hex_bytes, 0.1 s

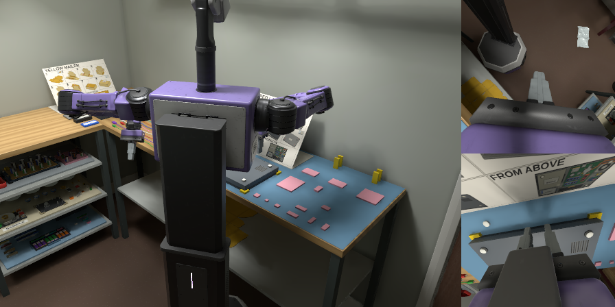R 131 774 1585, 1 100 -1, 72 -1 -69, 28. L -439 761 1465, -4 83 -56, -100 -1 7, 0. Base. Camera 840, 0 45 89, 100 -1 0

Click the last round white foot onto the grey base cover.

8616B9803800800800B50800800800800800800FFF800800800
